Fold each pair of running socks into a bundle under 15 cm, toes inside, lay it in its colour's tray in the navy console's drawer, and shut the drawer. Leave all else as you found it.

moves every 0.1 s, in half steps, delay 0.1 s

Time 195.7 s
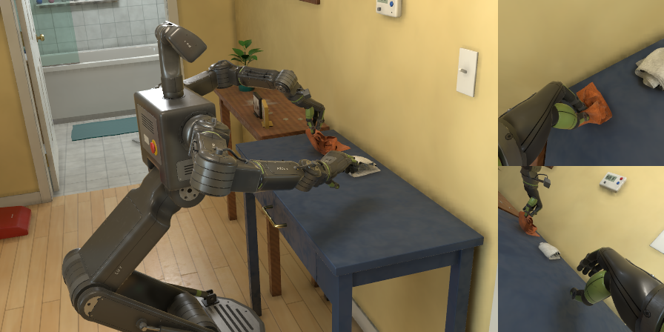C522 R556660623539577551547436561038t515520624i521573626m504573625r487574622l472576609e476616536 L552661738502600501412502452000t517462625i522448626m508450625r488453621l472451609e468617774

L571498542
L569524541
L559550534e530524472
L545566526
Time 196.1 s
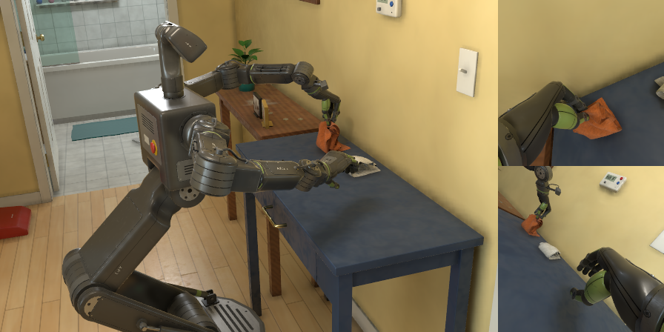C522 R556660623539577550547436561038t515520624i521573626m504573625r487574622l472576609e475616536 L567660746501600501412502452000t517462625i522448626m508450625r488453621l472451609e475618767

L527564518
L510552511t505453472i496528486
L502526505t503467483i498515494m497504497r499493501l498494501
L499504502t500496496i499496499m496487501r499485501l498483502
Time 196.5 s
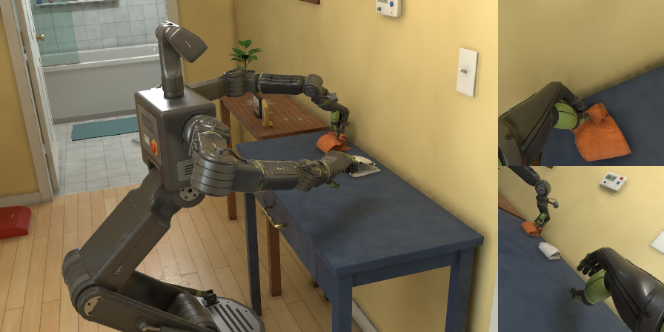C522 R557660623539577550547436561038t515520624i521573626m504573625r487574622l472576609e475616536 L575674750502600501412502452000t517462625i522448626m508450625r487453621l472451609e478624764

L498496499t498518499i499481500m498480501r499477501l500476501
Lt498524499i499478498m498478500r500482500l502477499
Lt499526501i500479498m499484500r501490499
Lt500511500i500491499m499492500r501492499
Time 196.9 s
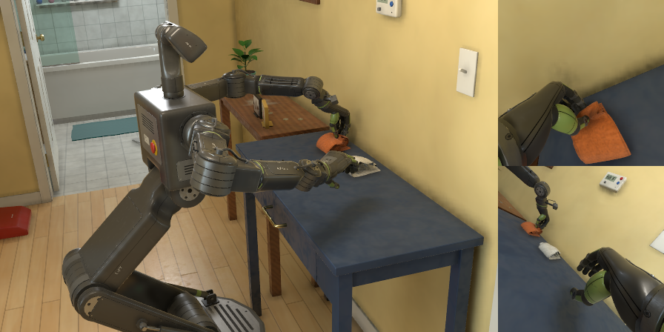C522 R556660623539577551547436561038t515520624i521573626m504573625r487574622l472576609e475616536 L575673750502600501412502452025t515472624i521433626m505432625r486432622l471429611e478624763

Lt500502500i500498500m500498500
hold
L496494500i500501500
L490474498i500501500
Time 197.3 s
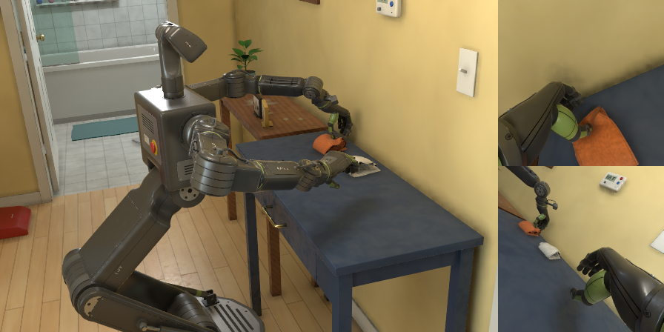C522 R556660623539577551547436561038t515520624i521573626m504573625r487574622l472576609e476616536 L575673750502600501412502452043t515483624i521424625m504424625r487425621l472422609e478624763

L483454493501500498500t500503500i500497500m500496500r500496500l500496500
L470454489502500494500
L454464486504500491500t500506500i500494500m500494500r500493500l500494500
L436480487507500488500t500510500i500491500m500491500r500490500l501493500e455486544
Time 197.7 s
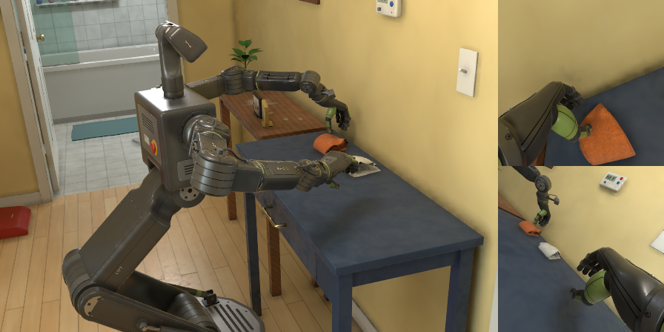C522 R557660623539577551547436561038t515520624i521573626m504573625r487574622l472576609e476616536 L572666748504600502412504452047t515484624i521422625m504422625r487422621l472419609e476621766

L428490484508500486500r500492500e450490544
L450498489505500489500e466498529
Ll500498500
hold
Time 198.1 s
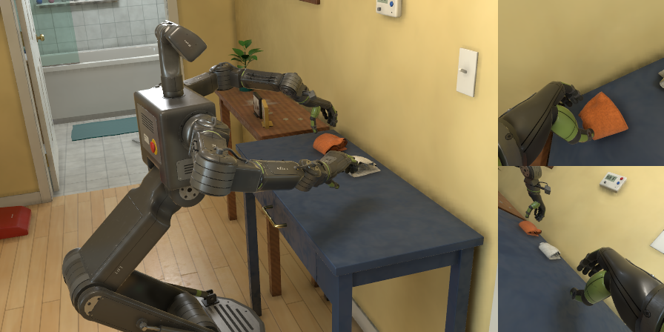C522 R556660623539577551547436561038t515520624i521573626m504573625r487574622l472576609e476616536 L559664746514599507413516453065t515493624i521414625m504413625r487413622l473412609e467620775

hold
hold
L497498501
hold
hold
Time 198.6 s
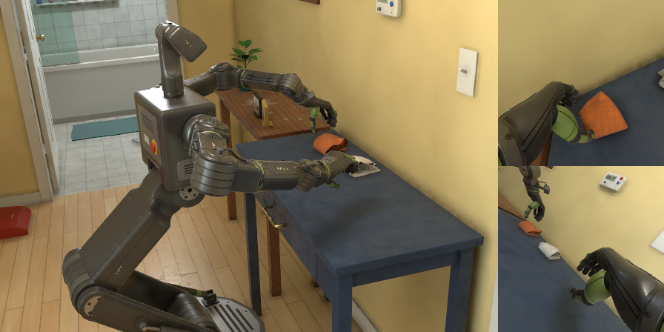C522 R556660623539577551547436561038t515520624i521573626m504573625r487574622l472576609e476616536 L559664745513599507413515453066t515494624i521413625m504413625r487412621l473412609e467620775

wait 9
L498522488499510502500
L497546477499520502500
L496556479502518501500
L496552489500510500500
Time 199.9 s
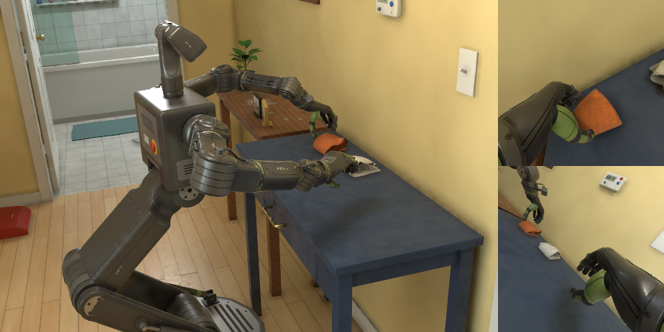C522 R556660623539577551547436561038t515520624i521573626m504573625r487574622l472576609e476616536 L559669743513599506410514459066t515494624i521413625m504413625r487412621l473412609e467622775

L498550495
L497546501e503518497
L497532501
L497514501
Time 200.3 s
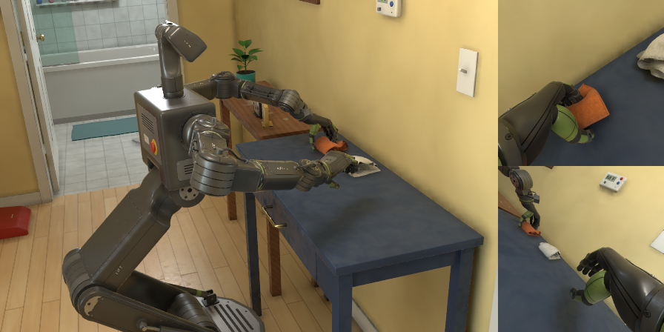C522 R556660623539577551547436561038t515520624i521573626m504573625r487574622l472576609e476616536 L559680741513599505408514463066t515494624i521413625m504413625r487412621l473412610e467628775

hold
Lm500500501
Li500501501
Lt500493501i500507501m500505501r500505500l500502500
Li500506500m500505500
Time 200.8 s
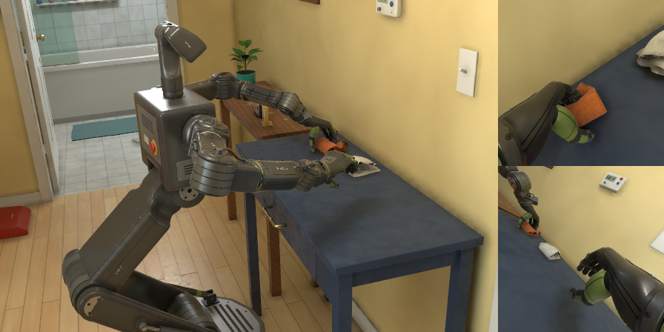C522 R556660623539577551547436561038t515520624i521573626m504573625r487574622l472576609e476616536 L559681741514599506408515463067t515494624i521412625m504412625r487412621l473412610e466628775

Lt500494500i500504500m500505500r500505500
Lt500496500i500504500m500505500r500505500
Lt500497500i500505500m500505500r500505500l499497498
Lt500496500m500505500r500505500l499494498
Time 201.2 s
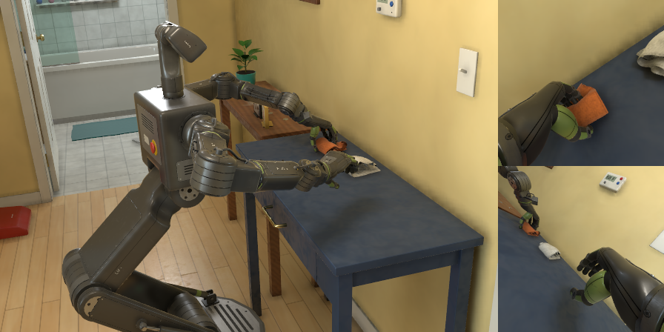C522 R556660623539577551547436561038t515520624i521573626m504573625r487574622l472576609e476616536 L559681741514599506408515463055t515486625i521416625m504417625r487419622l474417611e467628775

Li500505500m500505500r500505500l499492498
Lt500496500i500505500m500505500r500505500
Lt500496500i500505500m500505500r500505500
Lt500496500i500505500m500505500r500505500
